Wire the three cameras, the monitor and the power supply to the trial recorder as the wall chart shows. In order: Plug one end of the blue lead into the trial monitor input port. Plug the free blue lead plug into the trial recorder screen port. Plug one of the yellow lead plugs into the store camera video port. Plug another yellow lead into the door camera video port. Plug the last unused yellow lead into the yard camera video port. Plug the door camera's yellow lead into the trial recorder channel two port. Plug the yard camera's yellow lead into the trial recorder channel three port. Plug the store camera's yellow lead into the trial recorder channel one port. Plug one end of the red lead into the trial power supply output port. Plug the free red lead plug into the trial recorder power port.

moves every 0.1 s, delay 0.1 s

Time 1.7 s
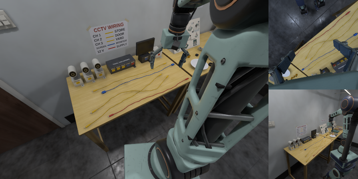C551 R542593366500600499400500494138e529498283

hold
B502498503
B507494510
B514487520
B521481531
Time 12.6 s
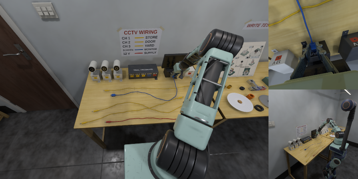C551 R588668427497591541400500493020e568547337

R499500512
R499500510
hold
R499500511
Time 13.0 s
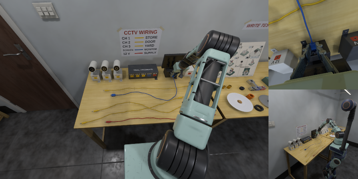C551 R588668429497591540400500493020e568548338

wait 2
R499500506
R499501501
R499501499
R499501499
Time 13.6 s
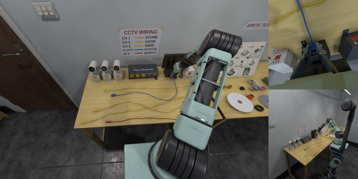C551 R588668428497591542400500493020e568547336

hold
R499501499
hold
hold
R499500498500500500513
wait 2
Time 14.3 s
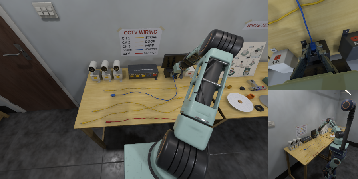C551 R588668428497590543400500493020e568547336

R501500500
hold
hold
hold
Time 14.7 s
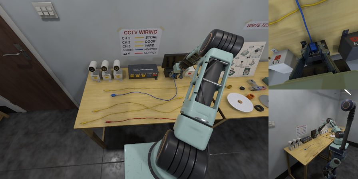C551 R588669428497591542400500493033e569547336

R500494497
R498487493500499500500
R491477487500495500500
R481470481500491500500
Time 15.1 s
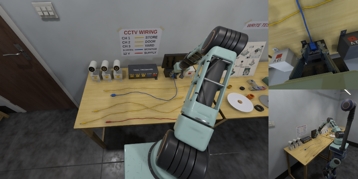C551 R587665425497591542400500491033e568544334

R466472476500486500500e495469479
R453479475499482500500
R447486477499480500500
R444490478499479501500
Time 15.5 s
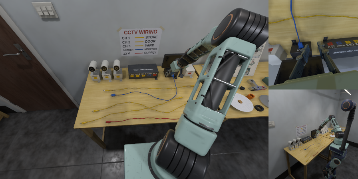C551 R571654415488591541405501470033e567531326

R442494478499480501500
R441496479500480501500
R441497481500479500500
R442499481499479500500
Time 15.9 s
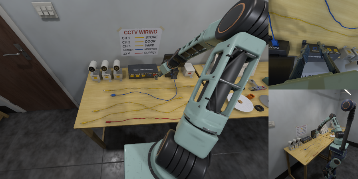C551 R545651406476591535418501442033e564525321

R441500481499480501500
R441501481500480501500
R440502482500480501500
R439504482499480500500
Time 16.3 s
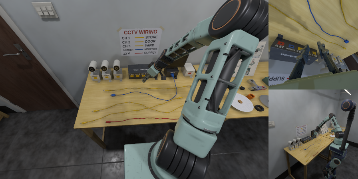C551 R519651398466591526440500420033e559523322

R441505483499480500500
R441506483500480501500
R442508483500480501500
R441509483500480500500
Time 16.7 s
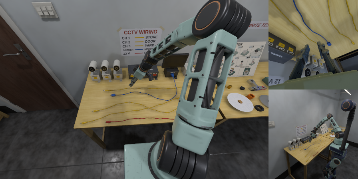C551 R493653391460591514467500406033e551526328

R443512484500481500500
R444515485500481500500
R453519487500483501500
R465520490500487501500e479519516
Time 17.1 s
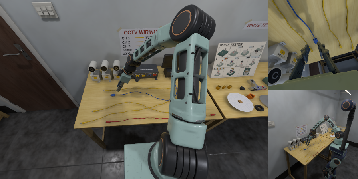C551 R468659384458591501496499400033e540532336

R479516494500491500500e485514511
R489511497501495500500e493510507
R497505499501498501500e499505503
Re500501500
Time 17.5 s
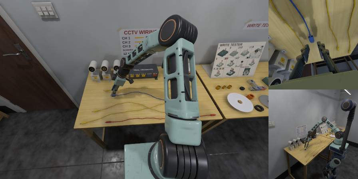C551 R460666382458591497508500400033e533540341

R500500500500500500500
hold
R500501501
R500506501
